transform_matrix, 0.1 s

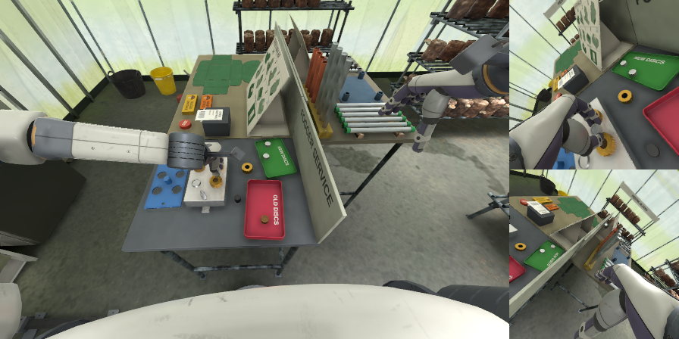R 398 -345 311, 0 0 -100, 100 0 0, 96, tips 15 -12 123, 21 106 124, 4 106 125, -13 107 122, -28 104 102. L 496 75 93, 1 -1 -100, -99 13 -1, 15, tips 16 -31 124, 23 -60 125, 6 -64 125, -10 -41 57, -22 -41 52. Base. Head -6 52. Camera 124 -8 557, 61 -6 -79, -10 -99 0
right matrix: 0.000 1.000 0.000 0.398 1.000 0.000 0.001 -0.345 0.001 0.000 -1.000 0.311; gripper: 0.096; thumb: 0.015 -0.012 0.123; index: 0.021 0.106 0.124; middle: 0.004 0.106 0.125; ring: -0.013 0.107 0.122; little: -0.028 0.104 0.102
left matrix: -0.127 -0.992 0.007 0.496 -0.992 0.127 -0.006 0.075 0.005 -0.008 -1.000 0.093; gripper: 0.015; thumb: 0.016 -0.031 0.124; index: 0.023 -0.060 0.125; middle: 0.006 -0.064 0.125; ring: -0.010 -0.041 0.057; little: -0.022 -0.041 0.052
base: 0.000 0.000 0.000
head: -0.102 0.909

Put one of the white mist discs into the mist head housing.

right matrix: 0.000 1.000 0.000 0.398 1.000 0.000 0.000 -0.345 0.000 0.000 -1.000 0.311
left matrix: 0.060 -0.998 -0.001 0.486 -0.998 -0.060 0.003 0.130 -0.003 0.001 -1.000 0.086; gripper: 0.001; thumb: 0.017 -0.046 0.119; index: 0.022 -0.052 0.122; middle: 0.006 -0.055 0.122; ring: -0.011 -0.042 0.056; little: -0.022 -0.042 0.051
